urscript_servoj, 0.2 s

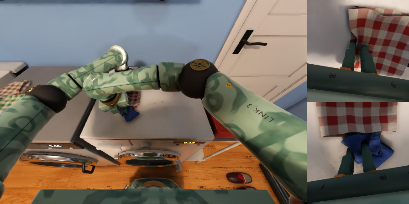R joints 99 -20 -103 67 115 -101 107, 447 149 873, 17 -11 -98, 20 -97 15, 17. L joints 80 21 -68 69 112 -121 -10, 586 148 865, -7 -1 -100, -99 9 7, 13. Torso joints 271. Base. Head 0 52. Camera 169 0 1299, 62 0 -78, 0 -100 0
servoj([1.7299, -0.3549, -1.8034, 1.1634, 2.0140, -1.7646, 1.8686]) # right
rq_move(216) # right
servoj([1.3969, 0.3649, -1.1870, 1.2004, 1.9551, -2.1204, -0.1730]) # left
rq_move(226) # left
set_torso([0.271])
set_base([0.000, 0.000, 0.0000])
set_head([0.0010, 0.9020])

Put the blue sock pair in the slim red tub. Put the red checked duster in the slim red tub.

servoj([1.7267, -0.3505, -1.8073, 1.1648, 2.0116, -1.7608, 1.8735]) # right
rq_move(235) # right
servoj([1.3910, 0.3697, -1.1887, 1.2114, 1.9526, -2.1167, -0.1692]) # left
rq_move(240) # left
set_base([0.000, 0.000, 0.0001])
set_head([0.0039, 0.9017])
